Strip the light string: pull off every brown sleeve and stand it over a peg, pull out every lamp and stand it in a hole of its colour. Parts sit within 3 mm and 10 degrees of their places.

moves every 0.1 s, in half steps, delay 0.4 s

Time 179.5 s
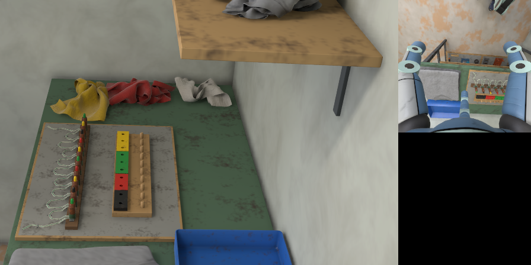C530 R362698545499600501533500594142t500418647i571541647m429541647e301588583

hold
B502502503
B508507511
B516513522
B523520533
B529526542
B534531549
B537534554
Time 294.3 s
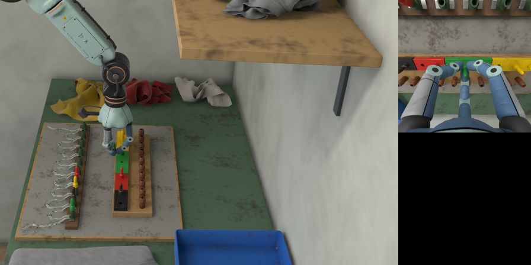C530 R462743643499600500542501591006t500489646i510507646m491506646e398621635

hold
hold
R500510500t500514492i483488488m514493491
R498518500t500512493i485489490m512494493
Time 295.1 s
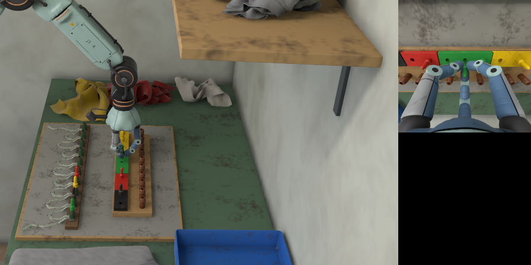C530 R466747645500600500542500591006t500489646i510507646m491506646e401626637

Ri489491493m509496495
Ri489492493
R500500500t499509496
Rm508496496
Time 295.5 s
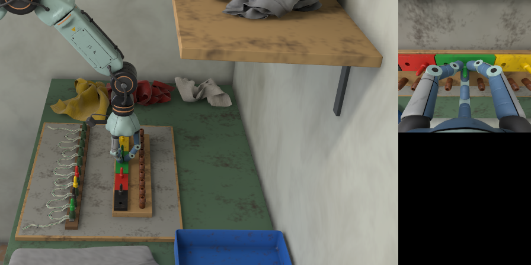C530 R466751645500600500542500591007t500489646i510507646m491506646e403629637

Rt500507497i492494495m506497497
Rt500502499i497498499m502499499
Rt500499500i501501500m499501500
Rt500497500i503501500m497502500
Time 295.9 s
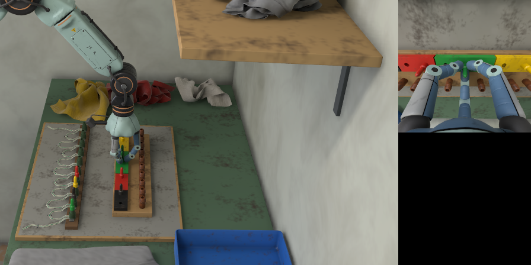C530 R466751645500600500542500591007t500489646i510507647m491506646e403629637

Ri503501500
hold
Rt500499500
Rt500499500m499500500
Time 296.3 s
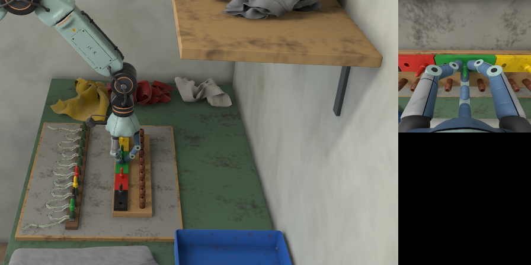C530 R466751645500600500542500591010t500487647i511508647m489507647e403629637

R500496500t500497500i502501500m497501500
R500482500t500497500
R500466500
R500458500
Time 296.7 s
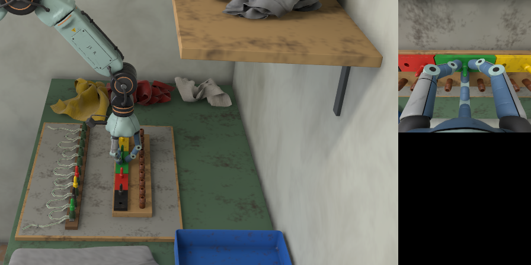C530 R466751645500600500542500591014t500485647i514508647m487508646e403629637

R496460497
R484472487
R470484473
R453490454
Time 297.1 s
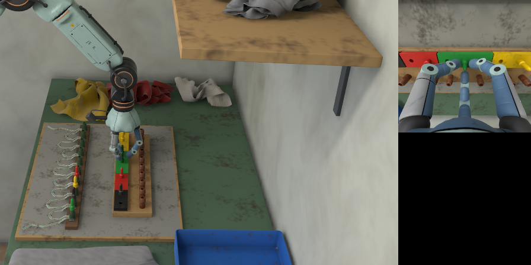C530 R466746645500600500542500591019t500483647i515509647m485509646e401627637

R439490439
R432490434
R429490436
R435490441
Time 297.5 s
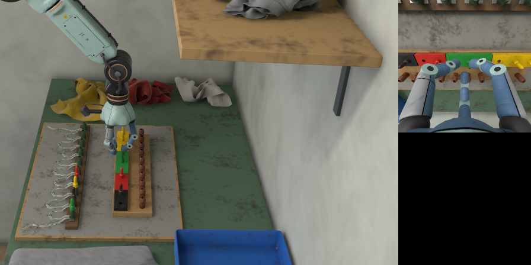C530 R461740640500600500542500591020t500482647i515509647m485509647e398621635

R442492446
R456500458
R472506473
R486506488
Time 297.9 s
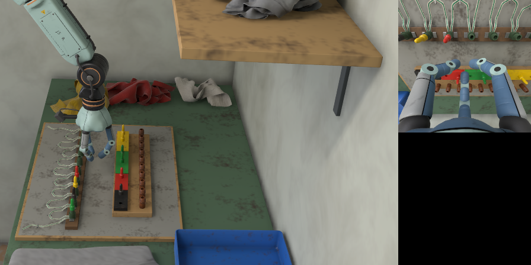C530 R447738627501600500542499591020t500482647i515509647m485509647e390611628

hold
hold
hold
R500512500
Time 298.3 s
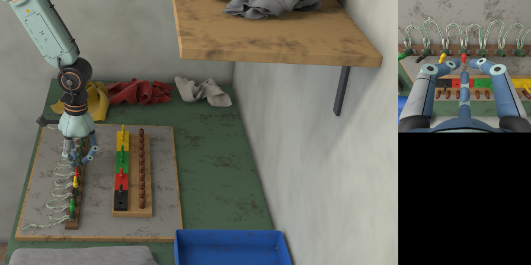C530 R438738618500600500542499591020t500482647i515509647m485509647e385607624

R502526500
R502538500
R500540500t500505500i495497500m504497500
R500534500
R500522500t500505500i495496500
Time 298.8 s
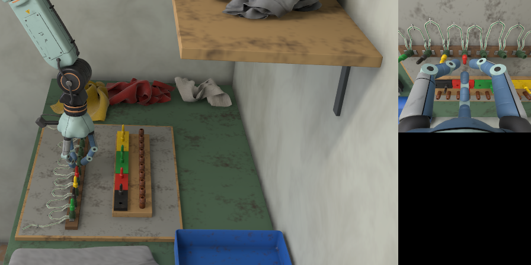C530 R438739618500600500542500591020t500482647i515509647m485509647e386607624

R500510500t500505500i495496499m505498500
Rt500501500i499499499m504498500
R500502500m505498500
Rt500506497i492495496m506497496
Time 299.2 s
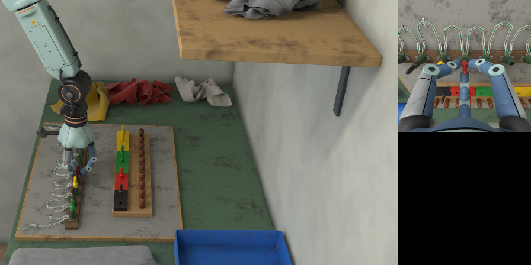C530 R438747618500600500542500591014t500486647i513508647m487507647e391612623

Rt500514493i482490490m514492490
Rt500520488i475485482m522487483
R500496500t500516492i480488487m518490488
R500490500t500515492
